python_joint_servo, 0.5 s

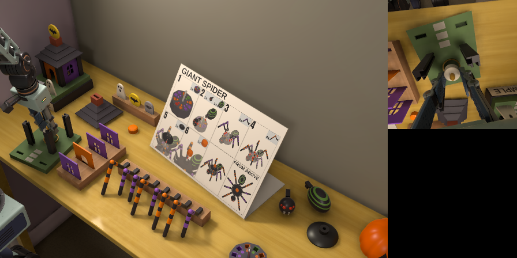R joints -29 19 -5 131 -4 20 23, 399 146 74, 17 1 -99, -8 100 0, 35. Torso joints 336. Base. Camera -306 -869 1131, 61 40 -68, 55 -84 0
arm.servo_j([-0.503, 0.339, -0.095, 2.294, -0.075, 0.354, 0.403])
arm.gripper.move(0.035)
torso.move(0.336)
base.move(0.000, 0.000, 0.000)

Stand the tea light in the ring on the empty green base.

arm.servo_j([-0.503, 0.352, -0.095, 2.299, -0.075, 0.333, 0.403])
arm.gripper.move(0.031)
